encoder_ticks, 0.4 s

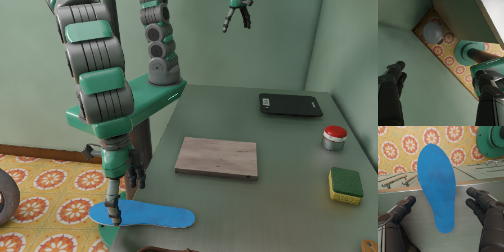R joints 21 12 13 17 -19 25 -142, 553 -586 953, 5 2 -100, -34 94 0, 95, tips 0 -57 146, 12 55 147, -12 55 147. L joints 12 -4 22 24 -43 33 62, 332 433 1119, 0 0 -100, -36 -93 0, 126, tips 0 75 145, 12 -74 147, -12 -74 147. Camera 932 -916 1421, -47 72 -50, 84 54 -1
2290,2182,2198,2236,1826,2330,428,95,0,-57,146,12,55,147,-12,55,147,2183,1999,2297,2325,1561,2418,2751,126,0,75,145,12,-74,147,-12,-74,147

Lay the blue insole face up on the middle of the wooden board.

2307,2183,2200,2238,1798,2336,361,95,0,-57,146,12,55,147,-12,55,147,2183,2000,2296,2325,1561,2418,2751,126,0,75,145,12,-74,147,-12,-74,147
